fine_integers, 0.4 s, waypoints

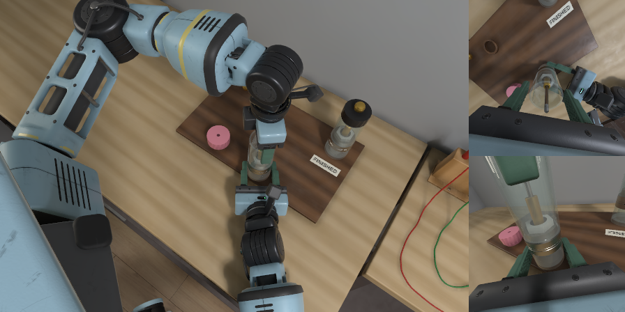R 486 296 37, 33 91 -27, 94 -34 0, 57. L 488 298 151, 0 0 -100, -25 -97 0, 67. Base. Camera 310 -16 774, 16 43 -89, 94 -33 1
48608,29565,3691,-16905,-11858,-12907,5717,48840,29754,15117,-31157,3994,-3,6741,0,0,0

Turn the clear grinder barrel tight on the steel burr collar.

48601,29577,3716,-16894,-11830,-12896,4600,48761,29784,15014,-29598,-10554,10,6741,2,0,0
